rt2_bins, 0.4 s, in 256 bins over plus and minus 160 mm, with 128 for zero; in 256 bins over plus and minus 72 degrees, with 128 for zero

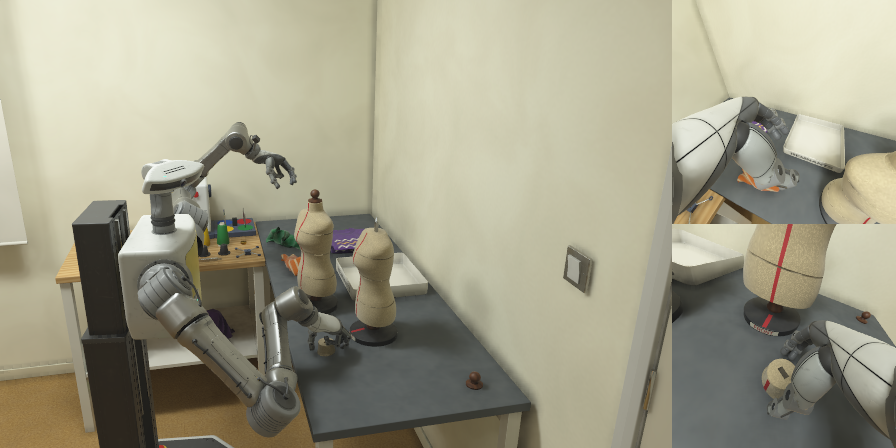R 510 -8 24, -2 29 -96, 100 6 0, 77, tips 11 4 134, 25 98 136, 7 97 135, -10 43 71. L 404 495 405, 39 -41 -82, -72 -69 1, 59, tips 12 -13 134, 25 -89 136, 7 -88 135, -11 -43 71. Base. Camera 362 -1572 985, 10 93 -34, 99 -11 0

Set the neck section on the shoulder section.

0 128 128 128 128 128 128 100 129 133 128 128 122 128 128 122 128 128 128 128 128 128 128 128 128 128 109 128 128 128 128 128 128 128 128 128 128 128 128 128 128 128
